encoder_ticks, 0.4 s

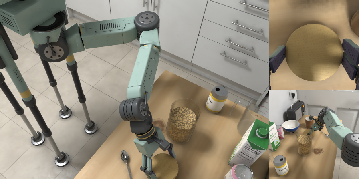R joints -49 96 94 118 119 68 -68, 787 -98 37, 56 -9 -82, -16 -99 0, 97. Torso joints 573. Camera 876 -412 842, -35 52 -78, 82 57 1
1492,3136,3113,3394,3397,2827,1279,97,573

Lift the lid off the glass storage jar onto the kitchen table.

1493,3123,3130,3393,3418,2819,1274,86,573
